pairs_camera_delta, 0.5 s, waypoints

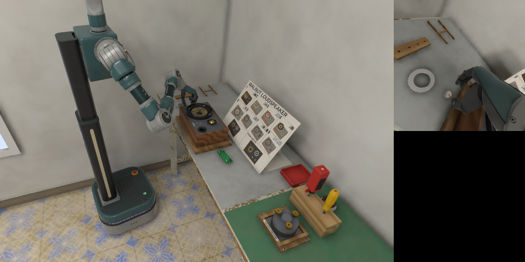R -49 -170 1555, 0 84 54, 86 -28 44, 36, tips 15 21 124, 24 72 125, 7 73 125, -10 40 66, -21 39 60. Base. Camera 898, 3 -79 -62

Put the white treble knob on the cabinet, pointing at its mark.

position x=-1 y=+44 z=+31 rotation rx=-0.2 ry=+0.2 rz=-0.1 grip=+1 thumb thumb_x=-1 thumb_y=+0 thumb_z=+0 index index_x=+0 index_y=+0 index_z=+0 middle middle_x=+0 middle_y=-1 middle_z=+0 ring ring_x=+0 ring_y=-1 ring_z=+0 little little_x=+0 little_y=+0 little_z=+0 | base forward=+0 left=+0 turn_left=+0.0
